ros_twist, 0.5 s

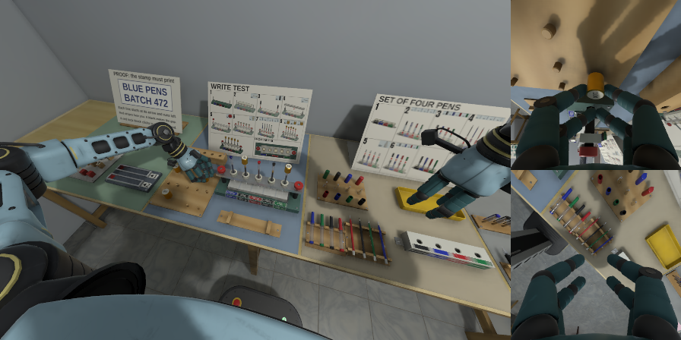R 391 -278 258, 0 0 -100, 76 -65 0, 30, tips 19 -23 131, 19 23 131, -19 24 131, -19 -23 131. L 477 307 44, 9 -50 -86, 98 17 0, 18, tips 19 17 130, 19 -18 131, -19 -6 127, -19 7 127. Base. Head 15 50. Camera 128 21 567, 62 17 -77, 26 -97 0

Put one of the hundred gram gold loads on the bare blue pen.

right_twist: {linear: {x: 0.000, y: 0.000, z: 0.000}, angular: {x: 0.00, y: 0.00, z: 0.00}}
right_gripper: {position: 0.030}
right_thumb: {thumb_x: 0.000, thumb_y: 0.000, thumb_z: 0.000}
right_index: {index_x: 0.000, index_y: 0.000, index_z: 0.000}
right_middle: {middle_x: 0.000, middle_y: 0.000, middle_z: 0.000}
right_ring: {ring_x: 0.000, ring_y: 0.000, ring_z: 0.000}
left_twist: {linear: {x: 0.002, y: -0.058, z: 0.182}, angular: {x: 0.00, y: 0.00, z: 0.00}}
left_gripper: {position: 0.004}
left_thumb: {thumb_x: 0.000, thumb_y: 0.000, thumb_z: 0.000}
left_index: {index_x: 0.000, index_y: 0.000, index_z: 0.000}
left_middle: {middle_x: 0.000, middle_y: 0.000, middle_z: 0.000}
left_ring: {ring_x: 0.000, ring_y: 0.000, ring_z: 0.000}
cmd_vel: {linear: {x: 0.000, y: 0.000}, angular: {z: 0.000}}
head: {pan: 0.00, tilt: 0.00}
